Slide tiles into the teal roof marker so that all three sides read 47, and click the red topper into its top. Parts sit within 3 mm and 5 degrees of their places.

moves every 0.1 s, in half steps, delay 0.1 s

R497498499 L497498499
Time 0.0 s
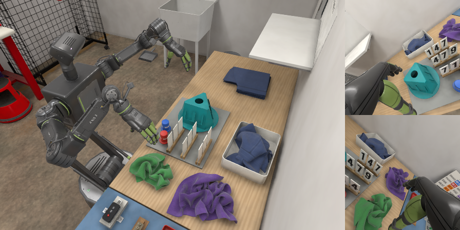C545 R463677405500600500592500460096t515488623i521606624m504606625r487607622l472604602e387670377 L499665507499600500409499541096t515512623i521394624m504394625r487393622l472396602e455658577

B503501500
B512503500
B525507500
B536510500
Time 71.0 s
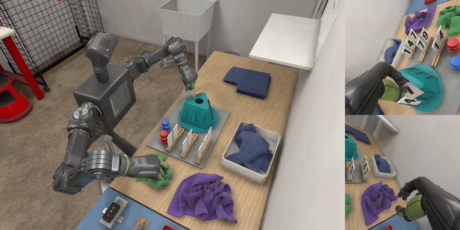C545 R478671354525596507592474527021t515529624i523565625m506565625r490540566l478540559e395684357 L512692496506597522448484584000t515460624i524448626m506448624r490457556l478458551e498670576

L503514496
L501512497501500502500
L498510501
L497510504
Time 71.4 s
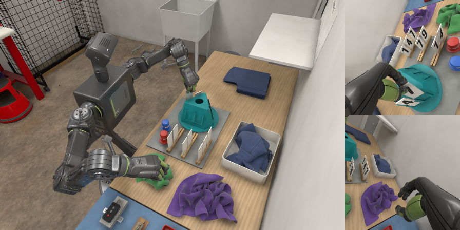C545 R478671354525596507592474527021t515529624i523565625m506565625r490540566l478540559e395684357 L513695495504597523448482584000t515460624i524449626m506448624r490457556l478458551e499671575

L496510504
L491510500i492527485m498519488
L495510503497498504500
L507512510494496510500
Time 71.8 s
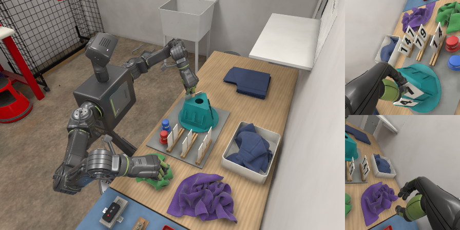C545 R478671354525596507592474527021t515529624i523565625m506565625r490540566l478540559e395684357 L512697495504597523448482584000t515460624i524449626m506448624r490457556l478458551e499672576

L513510513493496513500
L507504510
hold
hold
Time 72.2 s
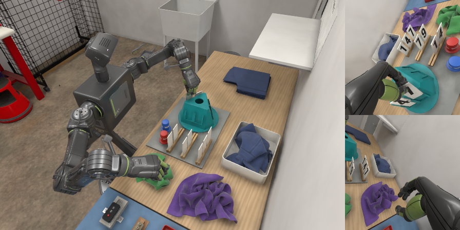C545 R478671354525596507593474527021t515529624i523565625m506565625r490540566l478540559e395684357 L513699496497598520447482583000t515460624i524449626m506448624r490457556l478458551e498674578

hold
L503502505497500504500
L507508510497498508500e493500513
L510518515495498512500e490508516
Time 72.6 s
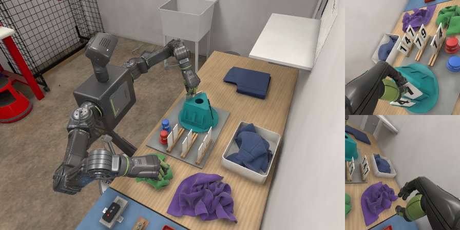C545 R478671354525596507592473527021t515529624i523565625m506565625r490540566l478540559e395684357 L514700496495598519448482583000t515460624i524449626m506448624r490457556l478458551e497674579

L511526517496496513500
L506534517496498511500
L501536515499498507500
L496532511
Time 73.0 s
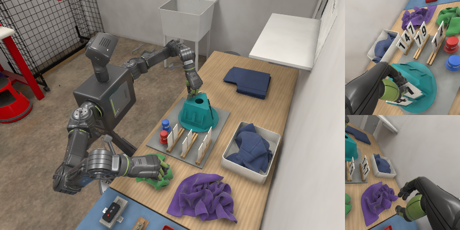C545 R478671354525596507593474527021t515529624i523565625m506565625r490540566l478540559e395684357 L515706499487598516448479583000t515460624i524449626m506448624r490457556l478458551e495678583

L496522506t505466481i494521489m499515491
L497512504t501487495i498507497m500505497
L497506504t500501500i500499500m500499500
Lt500503500i500497500m501497500
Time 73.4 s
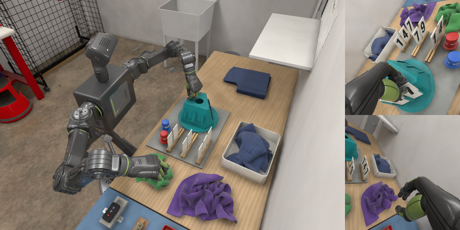C545 R478671354525596507592474527021t515529624i523565625m506565625r490540566l478540559e395684357 L515710500486598516447479582000t515461624i524448626m506447624r490457556l478458551e494679584

Lt500504500i500495500m500495500
Lt500507500i501486500m500491500r500502504l501502503
Lt501507500i501487499m500494501r500501503l500501503
Lt500503500i500487499r500502507l500501504
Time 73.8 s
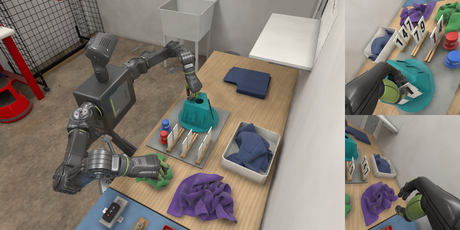C545 R478671354525596507592474527021t515529624i523565625m506565625r490540566l478540559e395684357 L515711500486598516447479582011t515467624i524443625m506440624r490458558l478459552e494679584

Lr500500504l500501502
L500496500t500503500i499489500m500494500r500501503l501503504
L502484499m500493500r500500502l501502503
L504466494500498500500m500495500r500500502l501501503
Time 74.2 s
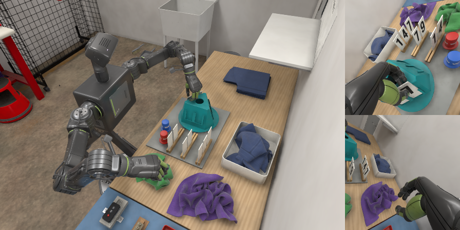C545 R478671354525596507592474527021t515529624i523565625m506565625r490540566l478540559e395684357 L515710500486598516447478582022t515470624i523430624m506436625r490459562l478461556e495679583

L505450484500494496500i500503501r500500502
L508442467501492493500i501506501m500501500r500500502
L512452436499488489500i501507501l500499501
L515468410498484487500r500501501e537464418
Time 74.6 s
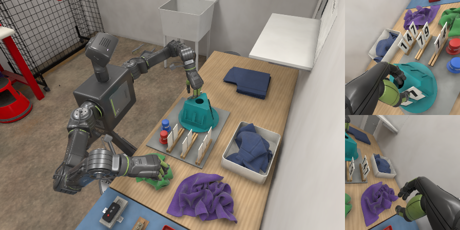C545 R478671354525596507592474527021t515529624i523565625m506565625r490540566l478540559e395684357 L517700495488598516443480580025t515472624i524431625m506433625r490459565l479461559e500674574

L516484398500482487500r500501501
L517490395502482486500
L515496396501482484500
L516500398501482484500
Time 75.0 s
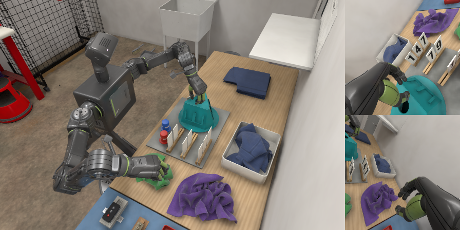C545 R478671353525596507593474527021t515529624i523565625m506565625r490540566l478540559e395684357 L522697472496599516431485571024t515472624i524434625m506434625r490460566l478461559e507667553

L516508398501482484500
L516518398502480486500
L516534402502480486500e495494393
L515546410504480485500
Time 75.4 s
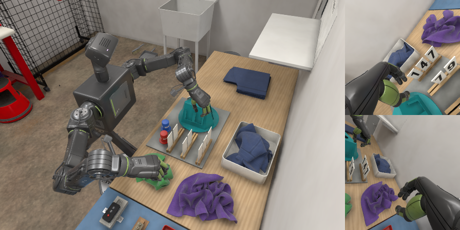C545 R478671353525596507593474527021t515529624i523565625m506565625r490540566l478540559e394684357 L526700450504598518421492561024t515472624i524434625m506434625r490460566l478461559e507665529

L513552419504482485500
L510554432503484487500
L509542451502488490500
L505528470502492495500
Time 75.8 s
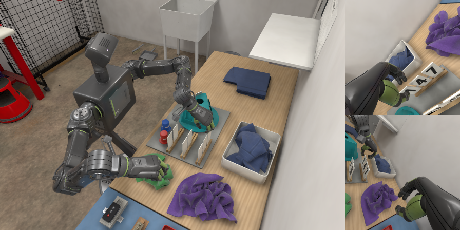C545 R478671353525596507593474527021t515529624i523565625m506565625r490540566l478540559e395684357 L529711433511597522413498550024t515472624i524434625m506434625r490460566l478461559e504668511

L503512487
hold
L499498503499500498500
hold
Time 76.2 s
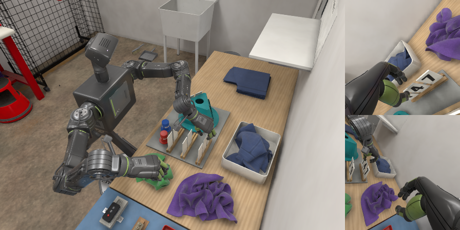C545 R478671354525596507592474527021t515529624i523565625m506565625r490540566l478540559e395684357 L530714430512597523412500548024t515472624i524434625m506434625r490460566l478461559e503669508

hold
L499512503500502500500
L501526502t500496500i500505500m500504500
L504534503500504500500
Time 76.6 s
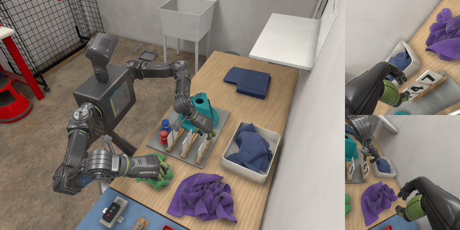C545 R478671353525596508592473527021t515529624i523565625m506565625r490540566l478540559e395684357 L530716430513596523413500548024t515472624i524434625m506434625r490460566l478461559e504671508

L502530504t500496500i500505500m500504500
L500520504t500496500i500505500m500504500
L499506503i500505500m500504500
Lt500496500i500505500m500504500
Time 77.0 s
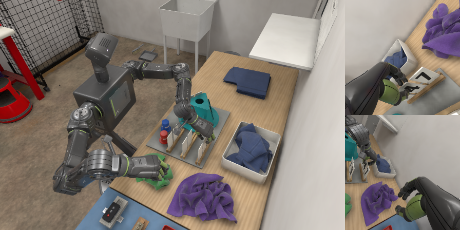C545 R478671354525596508592474527021t515529624i523565625m506565625r490540566l478540559e395684357 L530721430513596523413500550011t515467624i524441626m506440625r490460566l478461559e504674509

Lt500496500i500506500m500504500
Lt500496500i500505500m500504500
Lt500496500i499505500m500504500
Lt500496500m500505500
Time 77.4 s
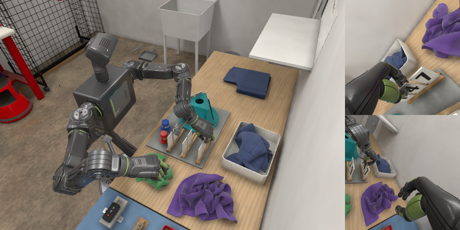C545 R478671353525596507592473527021t515529624i523565625m506565625r490540566l478540559e395684357 L530721430513596523413500550003t515463624i524446626m506444625r490460566l478461559e504674509

Lt500501500i499501499m500505500
L499490503t501491497i499506497m500503498
L499474503t503472487i496515493m499510493r500500497l501500498
L497454504500506500500t506457474i494522489m498516488e496474506
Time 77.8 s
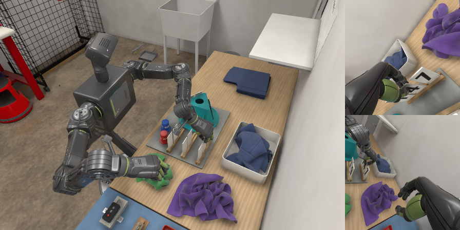C545 R478671353525596507593474527021t515529624i523565625m506565625r490540566l478540559e395684357 L530719430513596523413500550000t515462624i523448625m506448624r490460566l479461559e504672509

L497438504500518500500t507455471i493524487m498519487r500500497l501500497e497464513
L497420504503534501500t507457472i494525487r500500497
L496402504505552502500i493524487r500500497l501500498
L498394510507566501500r500500497l500500498
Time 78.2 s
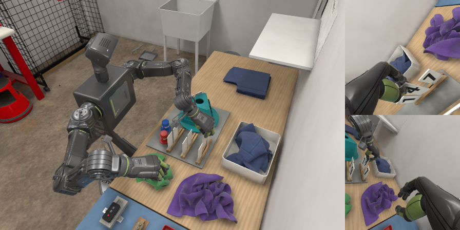C545 R478671353525596508592473527021t515529624i523565625m506565625r490540566l478540559e395684357 L530706430517596522424499565000t515460623i524449625m507448624r490460562l479461556e504665513

L500396518506574499500i493523487r500500497l500500498
L504410534506576499500
L508428552507574496500r500499497l500499498
L512448572507574496500
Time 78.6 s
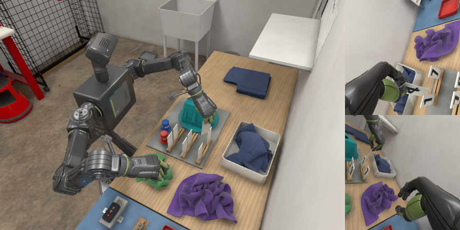C545 R478671353525596508592473527021t515529624i523565625m506565625r490540566l478540559e395684357 L531685434527595514468495594000t515460623i524449625m506448624r490460559l479460554e506661524

L516468590507576496500e512516577
L522484605506574495500r500499499l500499498
L522492614504574494500
L523496616504574496500
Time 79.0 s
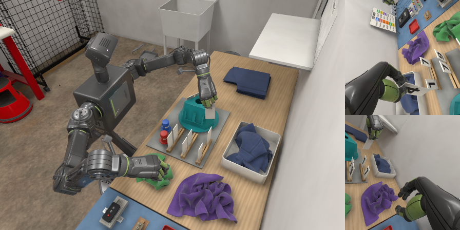C545 R478671354525596508592473527021t515529624i523565625m506565625r490540566l478540559e395684357 L535679453535594501521491597000t515460623i524449625m506448624r490459557l478459552e508666541

L523498616504572496500t508458472r499499499
L523500616504572494500
L523498616503572492500e496508536
L520504611503574492500e497502524
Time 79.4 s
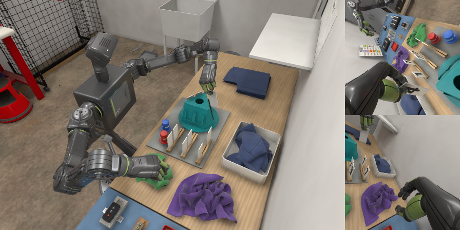C545 R478671353525596508592473527021t515529624i523565625m506565625r490540566l478540559e394684357 L541678479535592480572488569000t515460623i524449625m506448624r490458556l478459551e507670552

L513514601502576495500e496496518
L500530576502574495500e495494516
L489546548501570493500e492494520
L480554522502558495500e496498513
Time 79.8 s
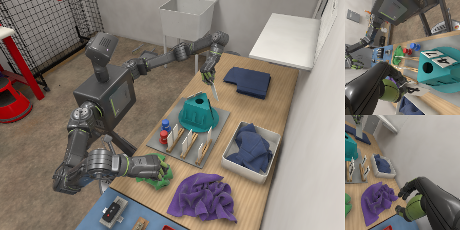C545 R478671354525596507592474527021t515529624i523565625m506565625r490540566l478540559e394684357 L542682494526590464595484528000t515460623i524449625m506448624r490458556l478459551e506670557

L479546506501542497500e497500508
L484530499499524498500e500500504
hold
L497502504500502500500
